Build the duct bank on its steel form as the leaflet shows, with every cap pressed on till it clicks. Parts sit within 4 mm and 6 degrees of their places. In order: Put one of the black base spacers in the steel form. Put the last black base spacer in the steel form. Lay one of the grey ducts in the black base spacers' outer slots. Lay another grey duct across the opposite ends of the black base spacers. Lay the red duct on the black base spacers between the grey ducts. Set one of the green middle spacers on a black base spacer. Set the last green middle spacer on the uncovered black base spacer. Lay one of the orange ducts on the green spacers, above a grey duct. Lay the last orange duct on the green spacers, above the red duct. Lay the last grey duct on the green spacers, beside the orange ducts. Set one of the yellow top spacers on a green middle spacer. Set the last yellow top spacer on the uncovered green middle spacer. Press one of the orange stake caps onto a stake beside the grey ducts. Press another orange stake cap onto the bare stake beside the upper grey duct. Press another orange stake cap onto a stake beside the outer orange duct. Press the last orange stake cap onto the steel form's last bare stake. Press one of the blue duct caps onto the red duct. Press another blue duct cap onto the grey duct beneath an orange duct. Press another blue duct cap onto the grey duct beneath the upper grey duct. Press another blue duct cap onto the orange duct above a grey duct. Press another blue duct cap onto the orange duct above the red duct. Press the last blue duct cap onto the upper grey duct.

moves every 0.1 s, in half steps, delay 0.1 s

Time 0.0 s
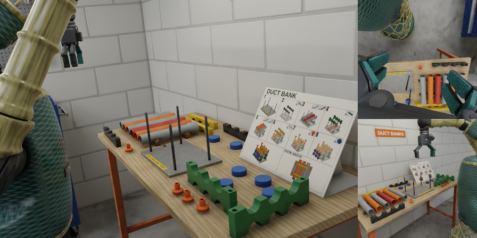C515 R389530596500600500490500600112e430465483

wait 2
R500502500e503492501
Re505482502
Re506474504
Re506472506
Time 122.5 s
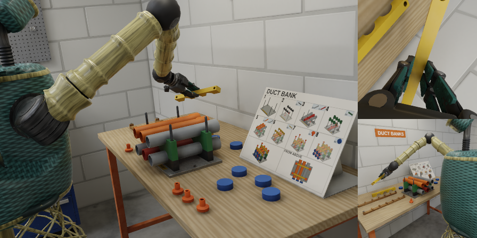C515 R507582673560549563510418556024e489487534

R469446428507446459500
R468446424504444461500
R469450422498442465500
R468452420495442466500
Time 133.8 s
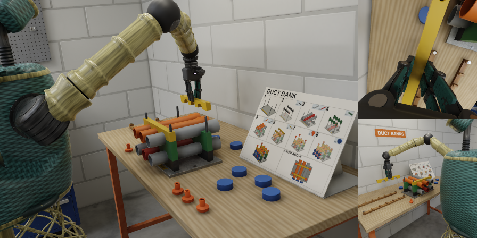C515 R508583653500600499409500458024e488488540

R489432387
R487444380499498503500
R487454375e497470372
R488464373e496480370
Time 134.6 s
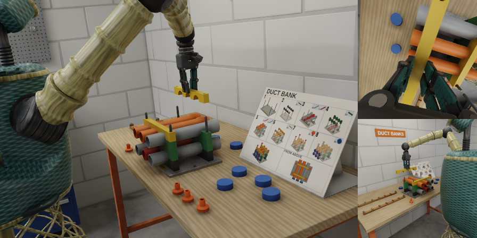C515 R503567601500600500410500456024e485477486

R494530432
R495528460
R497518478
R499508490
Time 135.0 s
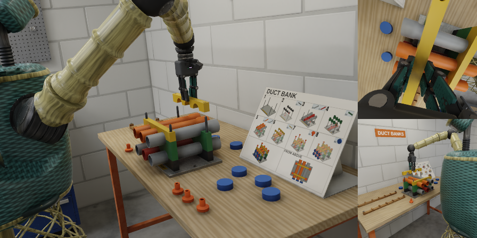C515 R502573590499600499410499456024e485480477

hold
hold
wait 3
R498498501
hold
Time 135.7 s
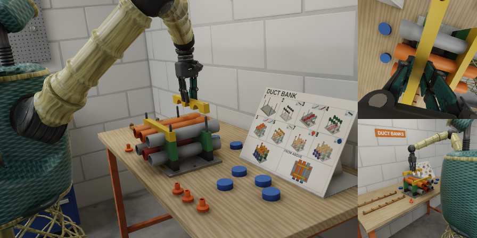C515 R502573590499600499410499456024e485480476

hold
R499508503
R499520503
R498528501
R498532501
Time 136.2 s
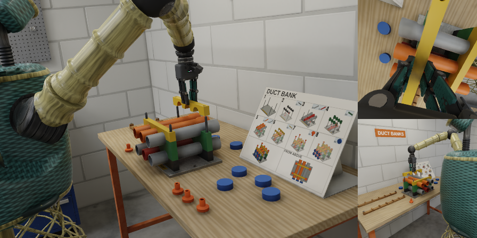C515 R502577590499600499410499456024e486481477

R498542501e514514510
R500554500e517518511
R500552500500500500500e515518512
R498540501e512514511
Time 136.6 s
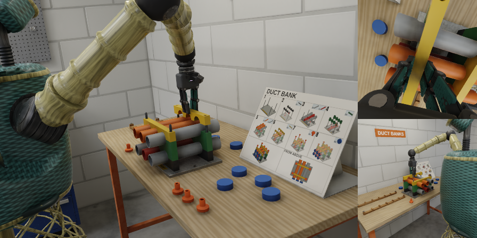C515 R502588590499600499410499456024e489484480

R498528501
R498518501
R498510501
R498504501500500500511
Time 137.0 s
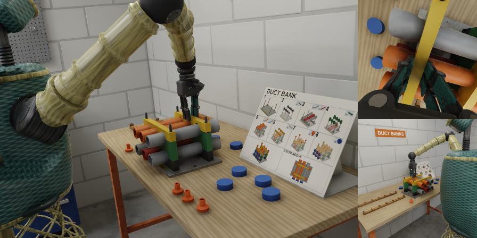C515 R502592590499600499410499456024e490485481

hold
hold
hold
hold
R500498500
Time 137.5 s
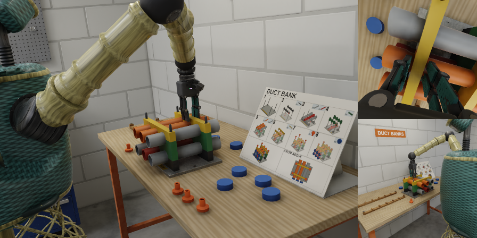C515 R502592590499600499410499456035e490485481

hold
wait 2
R501486502
R501470502
R497464497498502501500
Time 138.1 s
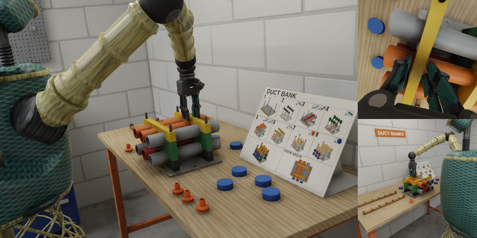C515 R502589590499600499410499456035e489484481

R496462489495508504500
R497450465486520513500e489492480
R498436437478530522500
R497438406470538525500
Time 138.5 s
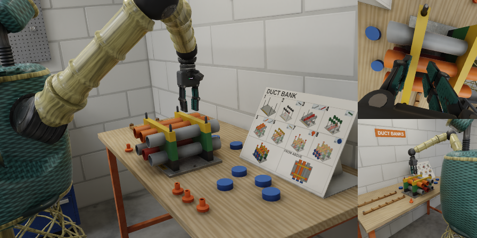C515 R502579583490599490406487470035e486482476

R498450382462542526523
R500470371458544525500e484498455
R503492368455542524500e490506459
R503518366452540521500e495506472
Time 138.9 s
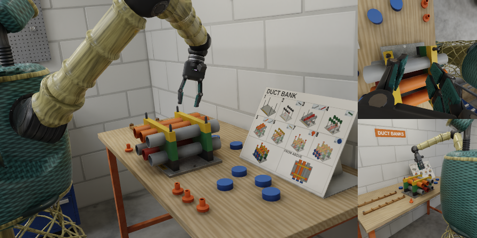C515 R502571555466589470406467507058e482481465

R498538372450538519500e499506485
R490558385446536516500e509508508
R485578395442534516500e522514526
R482594411441530512500e533518552
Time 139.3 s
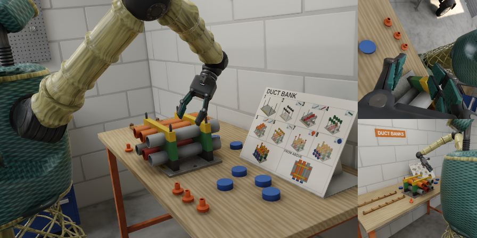C515 R500583530445568452418466546058e484484464

R479602420440528510500e543524570
R476602434443522507500e549534581
R477598445445518506500e551542588
R479584457453514505500e547546581
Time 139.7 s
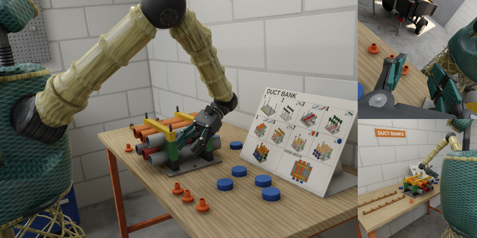C515 R495605515431540440430486571058e494491481

R485566469465510503500e537542564
R489544480477504500500e523530543
R492524490487502498500
R494510496
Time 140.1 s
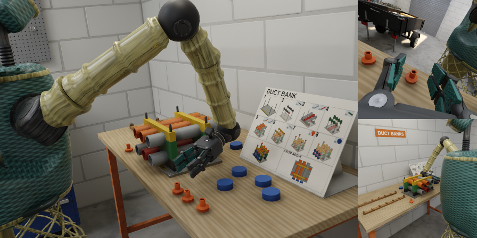C515 R493616510427527437434500575058e500498491

R497502499498500501500
hold
hold
R492510494
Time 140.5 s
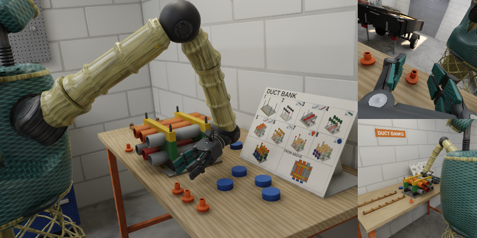C515 R493616510427526436434500575058e501499492

R485522488
R480532484
R479538482
R480532484e509518489
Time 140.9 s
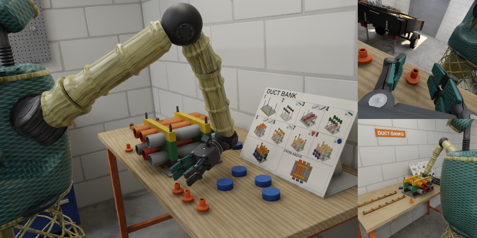C515 R489623506427526436434500575058e502502492

R483522487
R485516488
R489510491
R492504496
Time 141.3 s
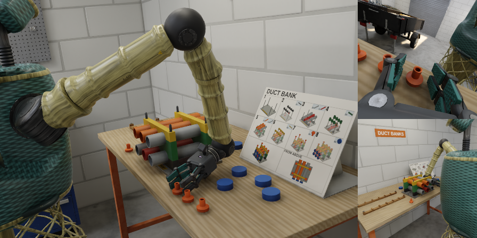C515 R486627503427526436434500575058e503504490

hold
hold
R501498502501500497469
hold
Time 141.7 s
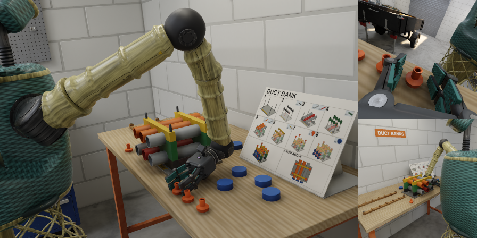C515 R485627503428527436434500575058e503504490

R500500500500500500500
hold
hold
hold
hold
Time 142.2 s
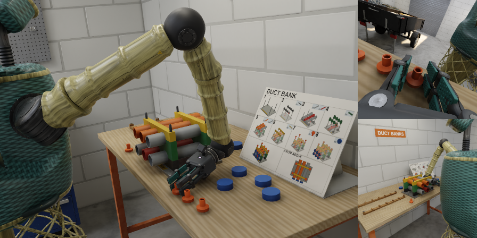C515 R486627503428527436434500575036e503504490

hold
R498484501
R498468501
R498462501504502501500
R499462503513502502500e481476451
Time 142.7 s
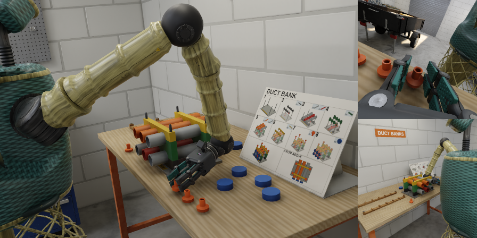C515 R485621503427528437435499576036e501500488

R499452504531504504500e468474407
R499440504547506507500e452468379
R498432507556506508500e439452394
R497432510557506506500e433438428
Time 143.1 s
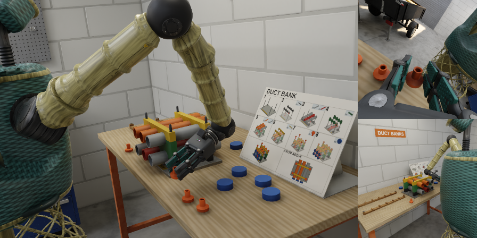C515 R485609504424543452438472573036e491492466

R498428513559504505500e426430443
R498426511561504505500e421432449
R499424509563504504500e420440451
R499422511565506505500e421446453
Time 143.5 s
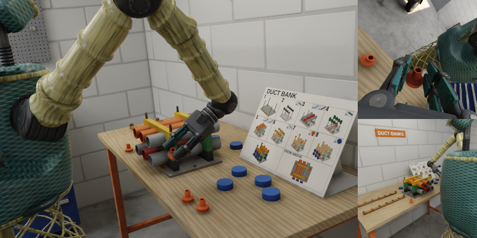C515 R485594507421557478442440555036e474477453

R500426513563506504500e430456461
R500434513554504505500e439454489
R500440513548502505500e447436541
R499436517554504503500e445420580
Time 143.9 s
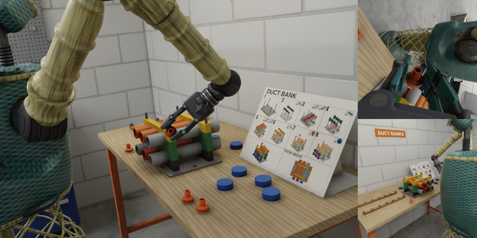C515 R485579509418557507446420526036e459465452

R498426520562504502500e447424586
R501418521566504501500e454440575
R503420522568506500500e465460558
R507428532566506501500e479476537
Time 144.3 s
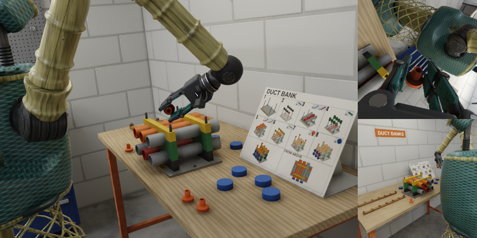C515 R486562514420547537446417487036e448452468

R506438542561506500500e492490520
R504470556561508498500e517504519
R502510567564510495500e546524510
R499542566566512494500e566540494
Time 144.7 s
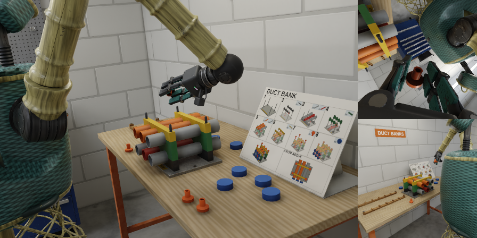C515 R487555526424526559442433454036e451452473

R494558557565516493500e573560460
R490564550564520489500e576568457
R485566543561522488500e581568485
R484566541559524486500e580580468
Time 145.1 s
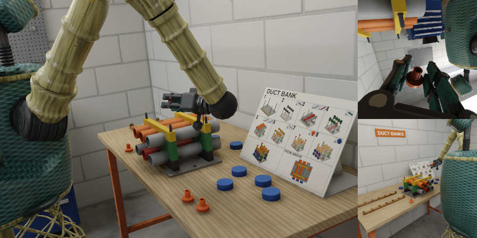C515 R485568537434498575430465438036e468465467

R486564539555524488500e575604428
R486554528547522488500e560608416
R490544520537520490500
R489530517523514494500e527576438
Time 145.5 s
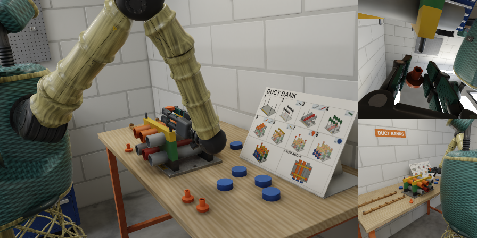C515 R484579542445477580419491442036e479482456

R490518514513508495500e514558447
R492506507508504497500e505534465
R494502502e501514485
R498502501500500500500
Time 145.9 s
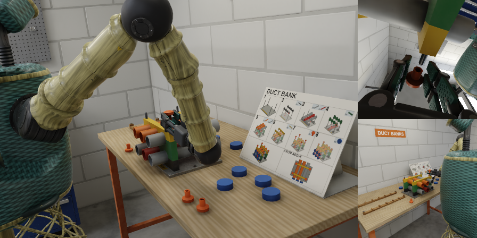C515 R482582545449470581415499447036e483495445

R500500500
hold
R498506501
R500516500501500502500
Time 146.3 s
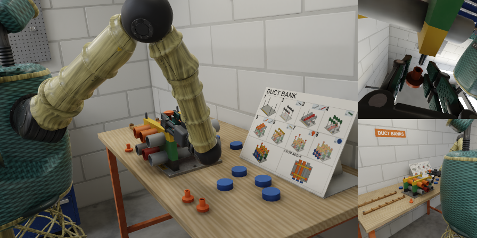C515 R482583545449471581416499446036e483495444

R502522499
R500522500
R496522501
R496522501e515518506
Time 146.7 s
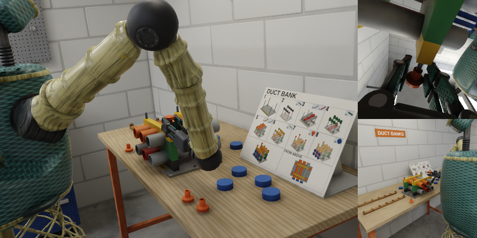C515 R482588544449470581416499446036e486501443

R501522502
R501520502
R498516501
R498520501496500499500
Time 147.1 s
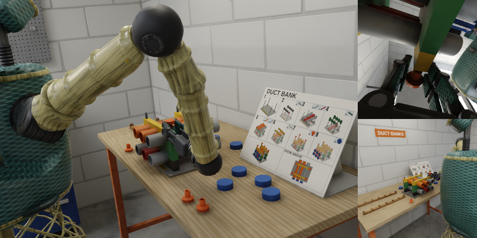C515 R482590545449469580416499446036e488504443

R500520500
hold
R500518500
hold
R500516500
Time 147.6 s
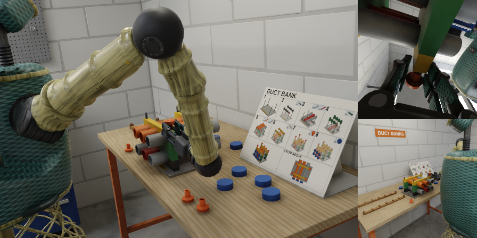C515 R482591545449468580416499446036e488505443

R500508500
R500500500
R500496500
R501494502
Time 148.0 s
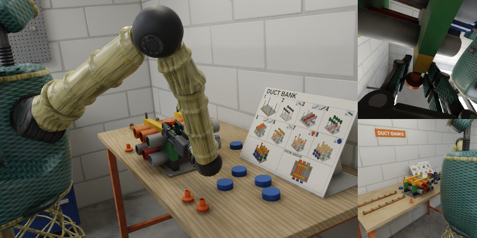C515 R482591544449470581416498446036e487503444

hold
hold
R499496503503500501500
R499498503505500502519
hold
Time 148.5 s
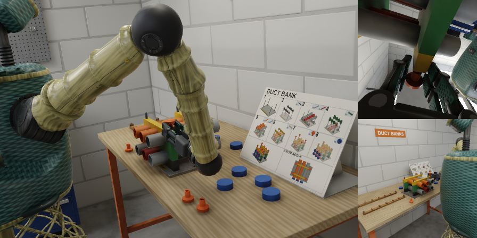C515 R482591544449470581416498446036e488504443

hold
hold
R499500498
R507498485e496494501
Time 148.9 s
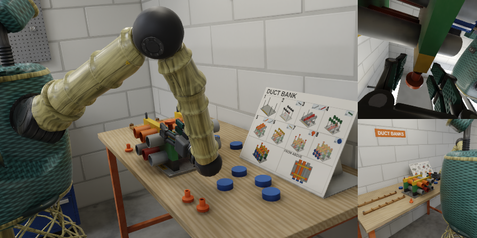C515 R482591545449469580416499446055e488505443

R516496471e493492498
R521496463e491492492
R523496463e491492492
R519488476494500508500e489478504
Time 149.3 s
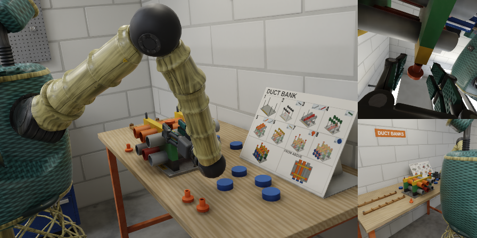C515 R486590538449469580416499446055e486502442

R518476490487502519500e487464517
R521460493480506534500e479438532
R526450489472508548500e470418548
R525446481470510555500e461412553
